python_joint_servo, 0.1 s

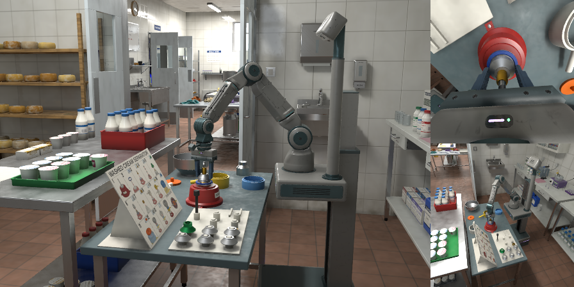R joints 2 35 36 109 -29 46 -17, 493 205 125, 0 -1 -100, 92 -39 0, 57. Torso joints 466. Base. Camera 229 2030 609, 11 -98 -18, -99 -12 0
arm.servo_j([0.040, 0.607, 0.631, 1.902, -0.500, 0.803, -0.303])
arm.gripper.move(0.057)
torso.move(0.466)
base.move(0.000, 0.000, 0.000)

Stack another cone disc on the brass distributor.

arm.servo_j([0.036, 0.613, 0.626, 1.902, -0.504, 0.796, -0.300])
arm.gripper.move(0.052)
